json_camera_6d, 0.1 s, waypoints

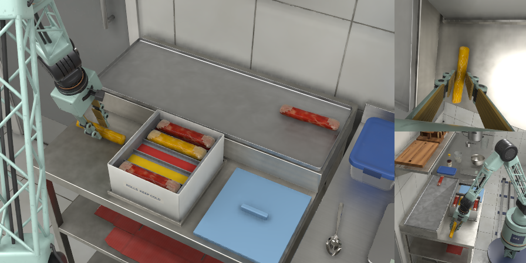R -309 -14 1708, 15 51 85, -46 79 -40, 34. Base. Camera 1209, 0 -72 -69
{"arm": {"position": [-0.309, -0.014, 1.708], "rotation": [0.875, 0.332, -0.352, -0.460, 0.794, -0.396], "gripper": 0.034}, "base": [0.000, 0.000, 0.000]}

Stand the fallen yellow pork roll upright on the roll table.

{"arm": {"position": [-0.313, -0.010, 1.706], "rotation": [0.875, 0.329, -0.354, -0.443, 0.840, -0.312], "gripper": 0.032}, "base": [0.000, 0.000, 0.000]}
